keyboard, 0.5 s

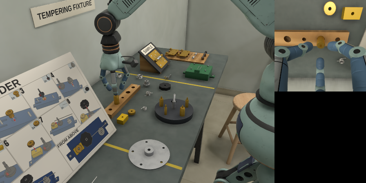R -100 422 783, 1 100 1, -83 1 -56, 35, tips 0 -25 146, 22 12 146, -22 12 147. Base. Camera 1357, -2 49 87, 100 4 0

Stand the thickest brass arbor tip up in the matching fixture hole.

> a1 f18 s1 x5 thumb 0 4 1 index -4 -2 1 middle 5 -3 1
